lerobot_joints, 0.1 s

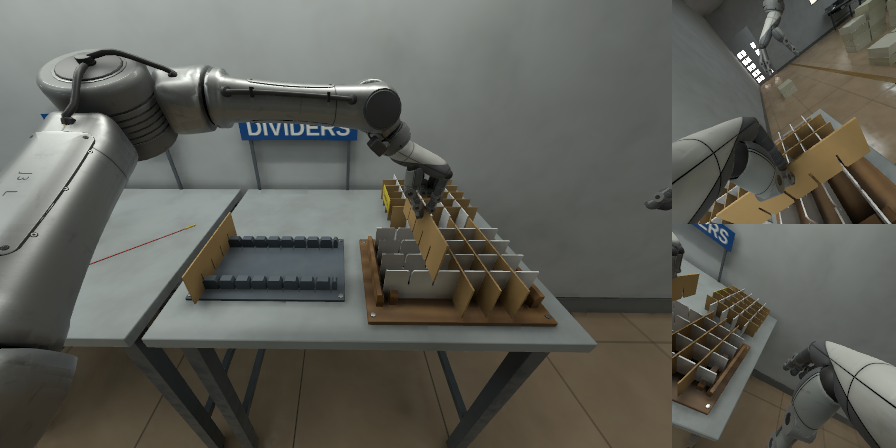R joints 11 106 19 122 97 -77 41, 503 -450 250, 0 0 -100, 100 0 0, 104, tips 9 -10 133, 25 112 135, 7 113 135, -11 113 131. L joints 109 43 -82 99 119 -45 -7, 596 -99 182, 0 -9 -100, -14 99 -9, 0, tips 18 -45 133, 18 -56 136, 7 -48 68, -11 -47 60. Torso joints 499. Base. Head 9 33. Camera 142 11 438, 82 13 -55, 15 -99 0
{"right_j1.pos": 11.4, "right_j2.pos": 106.2, "right_j3.pos": 18.9, "right_j4.pos": 122.5, "right_j5.pos": 96.7, "right_j6.pos": -76.7, "right_j7.pos": 40.9, "right_grip.pos": 100, "right_thumb_x.pos": 8.8, "right_thumb_y.pos": -10.0, "right_thumb_z.pos": 133.1, "right_index_x.pos": 24.9, "right_index_y.pos": 112.3, "right_index_z.pos": 134.9, "right_middle_x.pos": 6.5, "right_middle_y.pos": 112.7, "right_middle_z.pos": 135.3, "right_ring_x.pos": -11.4, "right_ring_y.pos": 113.1, "right_ring_z.pos": 131.3, "left_j1.pos": 108.9, "left_j2.pos": 43.5, "left_j3.pos": -81.6, "left_j4.pos": 99.4, "left_j5.pos": 118.9, "left_j6.pos": -44.6, "left_j7.pos": -7.1, "left_grip.pos": 0, "left_thumb_x.pos": 17.6, "left_thumb_y.pos": -44.5, "left_thumb_z.pos": 133.2, "left_index_x.pos": 17.9, "left_index_y.pos": -56.5, "left_index_z.pos": 135.7, "left_middle_x.pos": 6.6, "left_middle_y.pos": -48.2, "left_middle_z.pos": 67.8, "left_ring_x.pos": -10.7, "left_ring_y.pos": -46.8, "left_ring_z.pos": 60.3, "t1.pos": 499.4, "forward.pos": 0.0, "left.pos": 0.0, "turn_left.pos": 0.0, "pan.pos": 8.8, "tilt.pos": 33.2}

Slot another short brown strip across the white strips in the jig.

{"right_j1.pos": 11.5, "right_j2.pos": 106.4, "right_j3.pos": 18.9, "right_j4.pos": 122.5, "right_j5.pos": 96.8, "right_j6.pos": -76.6, "right_j7.pos": 40.9, "right_grip.pos": 100, "right_thumb_x.pos": 8.8, "right_thumb_y.pos": -9.9, "right_thumb_z.pos": 133.1, "right_index_x.pos": 24.9, "right_index_y.pos": 112.2, "right_index_z.pos": 134.9, "right_middle_x.pos": 6.5, "right_middle_y.pos": 112.7, "right_middle_z.pos": 135.4, "right_ring_x.pos": -11.4, "right_ring_y.pos": 113.0, "right_ring_z.pos": 131.4, "left_j1.pos": 108.7, "left_j2.pos": 40.9, "left_j3.pos": -82.5, "left_j4.pos": 98.4, "left_j5.pos": 117.0, "left_j6.pos": -42.2, "left_j7.pos": -5.9, "left_grip.pos": 1, "left_thumb_x.pos": 21.6, "left_thumb_y.pos": -83.3, "left_thumb_z.pos": 111.2, "left_index_x.pos": 27.9, "left_index_y.pos": -11.3, "left_index_z.pos": 105.7, "left_middle_x.pos": 6.6, "left_middle_y.pos": -48.2, "left_middle_z.pos": 67.7, "left_ring_x.pos": -10.7, "left_ring_y.pos": -46.9, "left_ring_z.pos": 60.3, "t1.pos": 499.4, "forward.pos": 0.0, "left.pos": -0.1, "turn_left.pos": 0.0, "pan.pos": 8.7, "tilt.pos": 33.3}
